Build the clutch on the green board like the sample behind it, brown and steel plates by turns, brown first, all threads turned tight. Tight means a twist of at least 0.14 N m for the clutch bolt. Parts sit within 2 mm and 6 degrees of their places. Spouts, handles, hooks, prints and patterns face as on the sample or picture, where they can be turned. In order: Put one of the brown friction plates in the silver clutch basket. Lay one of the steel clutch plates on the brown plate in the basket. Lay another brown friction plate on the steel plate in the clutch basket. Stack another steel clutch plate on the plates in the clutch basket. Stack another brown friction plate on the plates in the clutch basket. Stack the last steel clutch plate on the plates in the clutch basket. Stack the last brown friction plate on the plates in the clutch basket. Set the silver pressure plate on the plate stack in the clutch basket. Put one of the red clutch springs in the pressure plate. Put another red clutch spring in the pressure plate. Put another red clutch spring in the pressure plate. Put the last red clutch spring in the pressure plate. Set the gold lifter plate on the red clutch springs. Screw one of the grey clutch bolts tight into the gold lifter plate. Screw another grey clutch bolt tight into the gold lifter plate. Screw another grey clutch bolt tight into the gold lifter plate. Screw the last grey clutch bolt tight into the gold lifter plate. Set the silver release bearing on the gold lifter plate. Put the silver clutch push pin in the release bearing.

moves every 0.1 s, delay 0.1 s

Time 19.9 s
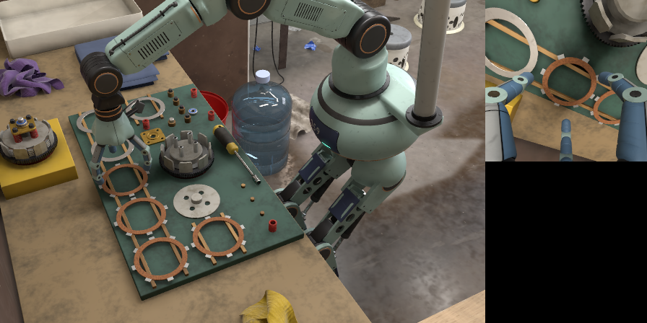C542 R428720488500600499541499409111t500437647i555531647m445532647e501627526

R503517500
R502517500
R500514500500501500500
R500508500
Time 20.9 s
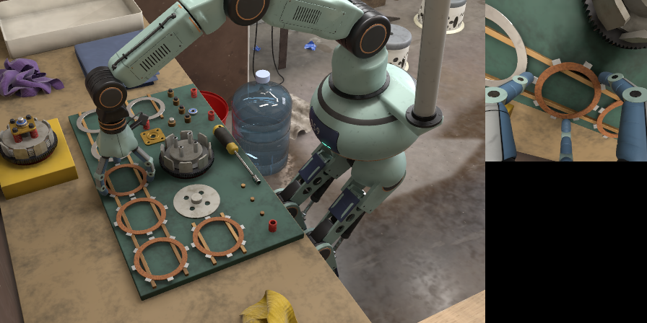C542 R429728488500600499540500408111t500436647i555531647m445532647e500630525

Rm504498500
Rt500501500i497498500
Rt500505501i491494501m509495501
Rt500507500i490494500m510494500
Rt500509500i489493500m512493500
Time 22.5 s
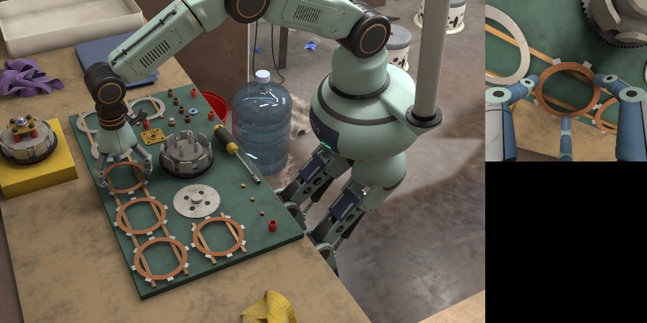C542 R429724487500600499540499408094t500446647i548527647m451527647e500628525

R510465505
R520469510
R531478515
R539488519
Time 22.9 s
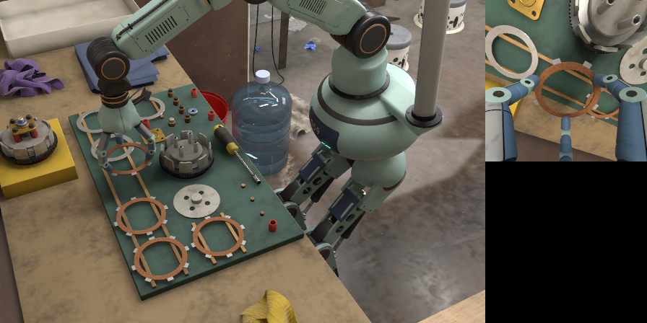C542 R432711489500600499540499408094t500446647i548527647m451527647e506617528

R545495521
R546499522
R544500521
R538502518
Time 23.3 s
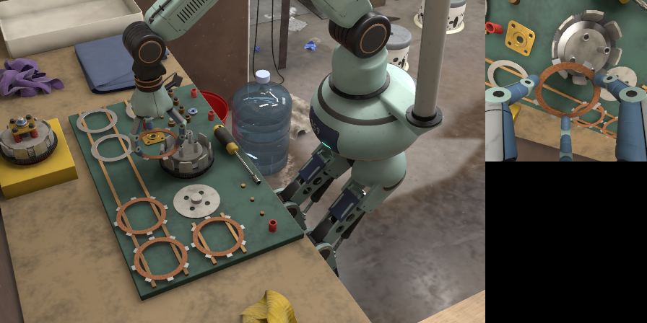C542 R452707499499600499540499408094t500446647i548527647m451527647e519600535

R529504514
R517504508
R507503503
hold
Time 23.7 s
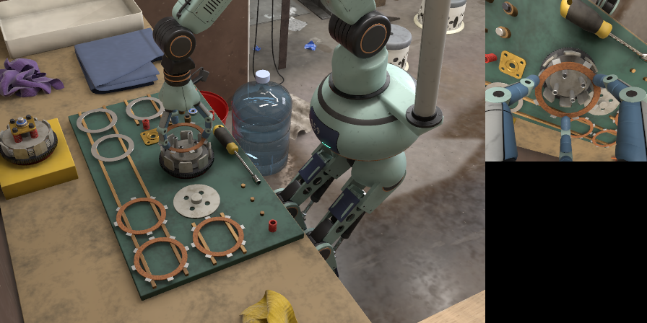C542 R465708505499600499540499408094t500446647i548527647m451527647e527593539

hold
R500500500t500510499m516493499
hold
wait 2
R500504500
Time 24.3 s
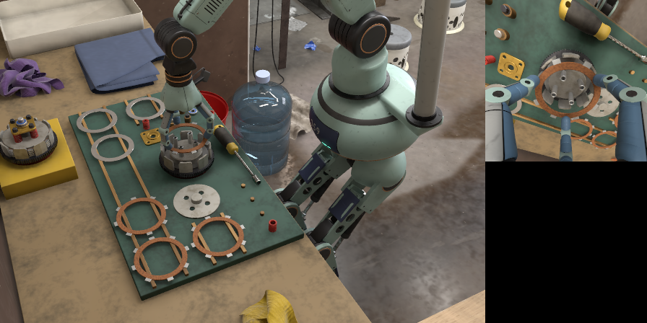C542 R465709505500600499540500408094t500446647i548527647m452527647e527593539

R500507500
R500510500
R500511500
R500512500
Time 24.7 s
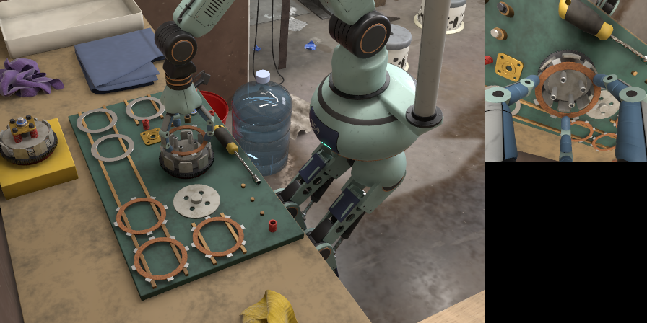C542 R465711505500600499540500408094t500446647i548527647m452527647e526594538

R500510500
R500507500
hold
hold
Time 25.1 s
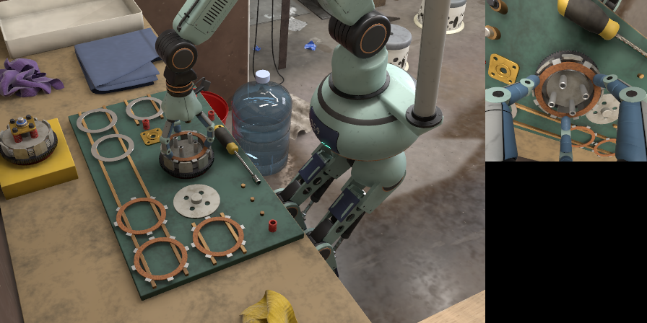C542 R465716505500600499540500408094t500446647i548527647m452527647e524596537

hold
Rt500505500i492496500m508497500
Rt500501500i500500499m500500499
Rt500498500i502501500m498501500
Rt500496500i503502500m497502500
Rm498501500
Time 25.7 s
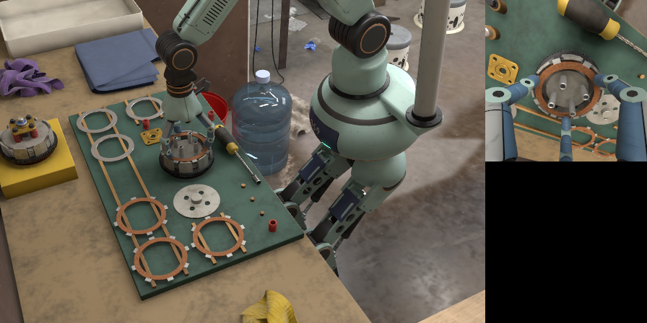C542 R465716505500600499540500408094t500446647i548527646m452528646e524596537

Rt500497500m499501500
hold
hold
R500494500t500497500i504503500m496502500
R498488501i504504500m495503500
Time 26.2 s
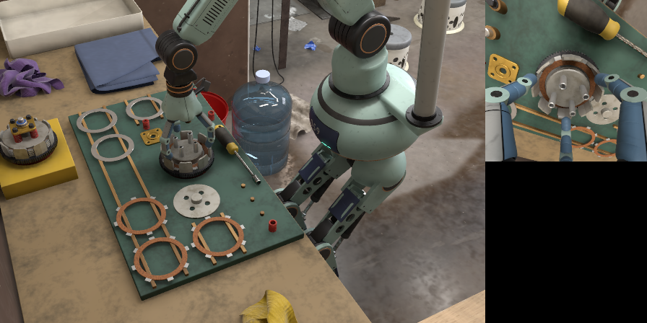C542 R465716505500600499540500408100t500441647i550528647m450529647e524596537

R486484504500502500500i502502500m497502500
R472483507500504500500
R460488509500506500500
R453495510500507500500
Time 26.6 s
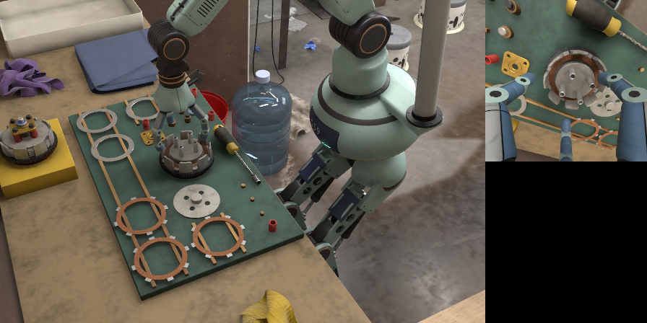C542 R459709507500600499537499407107t500439647i553531647m446531647e523596538

R449499512500508500500
R449500512500508500500
R449501512500508500500
R451504511500508501500
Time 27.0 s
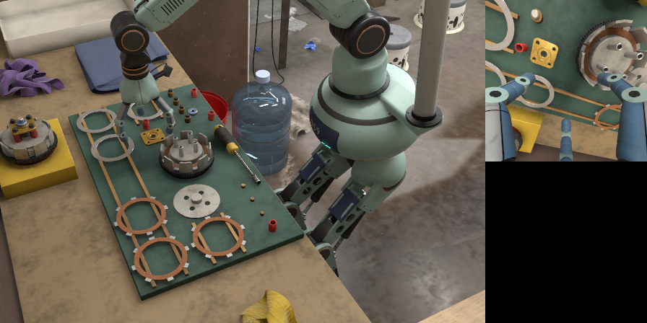C542 R438708512501600499527499404107t500439647i553531647m446531647e511606539

R456512511500507501500
R465519509500505501500
R477524505500503501500
R489523502500502501500
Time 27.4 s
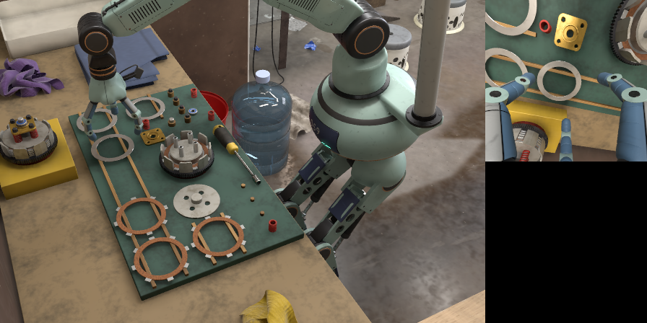C542 R420713516501600499517499401107t500439647i553531647m446531647e498622540

R497515500
R499506500
hold
hold
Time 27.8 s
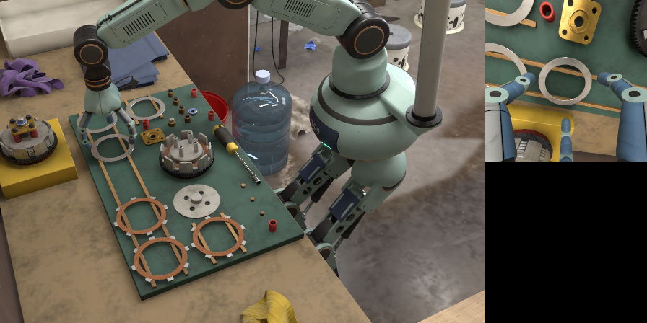C542 R416719517500600499515499401107t500439647i553531647m446531647e495627539

hold
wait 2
R500507500
R500514500
R500519500
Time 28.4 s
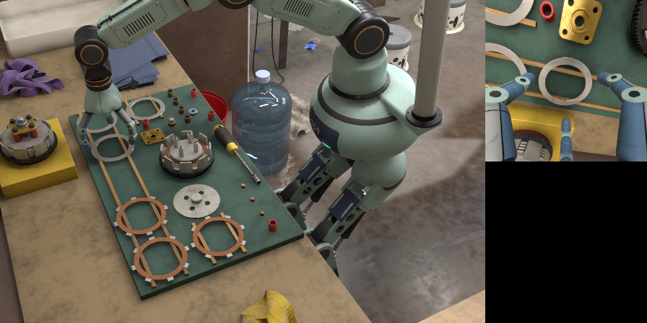C542 R417720517500600499515499401107t500439647i553531647m446531647e495627539

R500520500
R500513500
R500506500
hold
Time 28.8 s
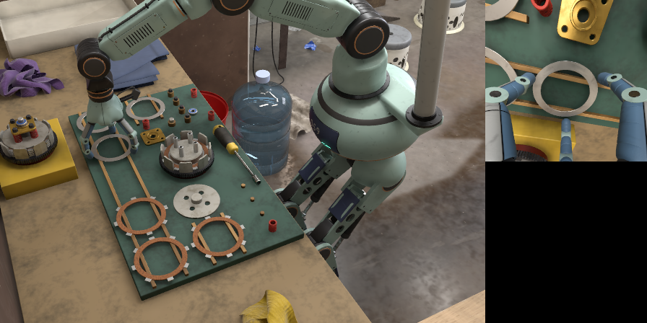C542 R416728517500600499515499401107t500439647i553531647m446531647e494631539

hold
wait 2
Rt500507500i497498500m504498500
hold
Ri496498500m504498500
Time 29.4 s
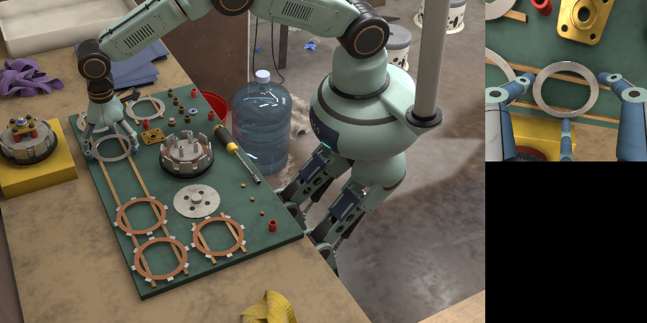C542 R417728517500600499515499401106t500440647i553531647m447531647e494631539

Rt500497500i496498500m499500500
Rt500497500i499499500m501499500
Rt500502500i495497500m507496500
Rt500505500i493496500m509495500
Rt500506500i492495500m509495500
Rt500506500i492496500m508495500
